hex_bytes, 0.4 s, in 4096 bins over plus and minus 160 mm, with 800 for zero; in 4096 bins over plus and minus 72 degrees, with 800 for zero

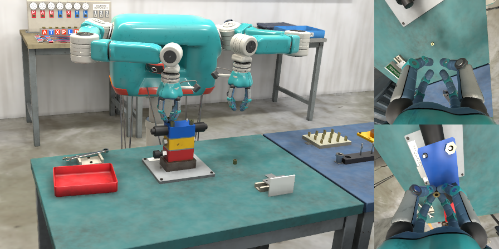R -35 527 1526, -1 100 0, -61 0 -79, 8, tips 0 -11 122, 10 0 123, 0 11 123, -11 0 123. L 201 498 1604, 0 100 0, -65 0 76, 22, tips 0 18 123, 18 0 123, 0 -18 123, -18 0 123. Base. Camera 707, 2 34 94, 100 -5 0

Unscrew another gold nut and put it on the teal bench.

8017FE8038027FF24BFFF800800800800800800800800800800800800800800800800800800D2D800800800800800800800800800800800800800800800
